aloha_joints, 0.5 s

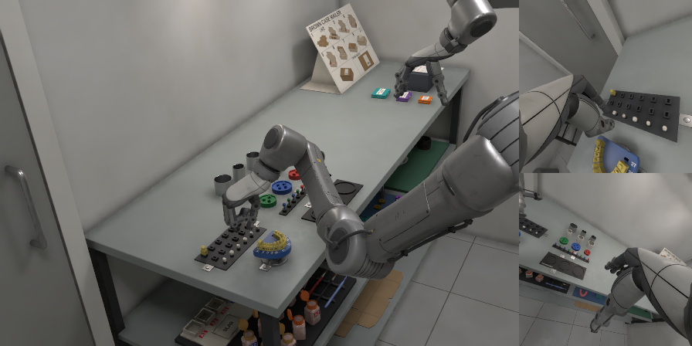R joints 56 77 -45 129 -119 80 -115, 515 -250 308, 0 0 -100, 100 0 0, 104, tips 9 -10 133, 25 112 135, 7 113 135, -11 113 131. L joints 38 8 -27 73 -12 -101 86, 714 204 86, 1 0 -100, -52 -86 -1, 5, tips 16 -35 134, 17 -66 135, 7 -47 81, -11 -43 72. Torso joints 861. Base. Camera -137 938 843, 64 -60 -48, -72 -69 -8
[0.662, 0.148, -0.476, 1.281, -0.214, -1.759, 1.507, 0.05, 0.016, -0.035, 0.134, 0.017, -0.066, 0.135, 0.007, -0.047, 0.081, -0.011, -0.043, 0.072, 0.986, 1.350, -0.782, 2.251, -2.070, 1.394, -2.010, 1.00, 0.009, -0.010, 0.133, 0.025, 0.112, 0.135, 0.007, 0.113, 0.135, -0.011, 0.113, 0.131, 0.861, 0.000, 0.000, 0.000]

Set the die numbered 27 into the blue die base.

[0.642, 0.268, -0.468, 1.318, -0.074, -1.505, 1.187, 0.06, 0.016, -0.034, 0.134, 0.017, -0.066, 0.135, 0.007, -0.047, 0.081, -0.011, -0.043, 0.072, 0.988, 1.351, -0.780, 2.250, -2.066, 1.395, -2.012, 1.00, 0.009, -0.010, 0.133, 0.025, 0.112, 0.135, 0.007, 0.113, 0.135, -0.011, 0.113, 0.131, 0.859, 0.000, 0.000, 0.000]
